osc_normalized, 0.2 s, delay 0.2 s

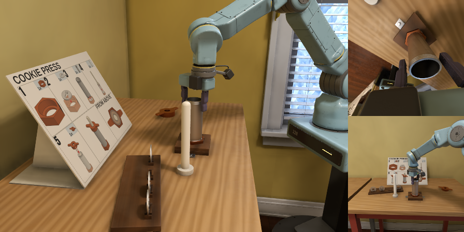R 641 134 996, 0 0 -100, 52 -86 0, 64. Base. Camera 918 922 1256, -23 -92 -33, -97 24 0

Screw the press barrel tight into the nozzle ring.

[-0.029, -0.077, -0.003, -0.003, 0.000, 0.639, -0.77, 0.000, 0.000, 0.000]
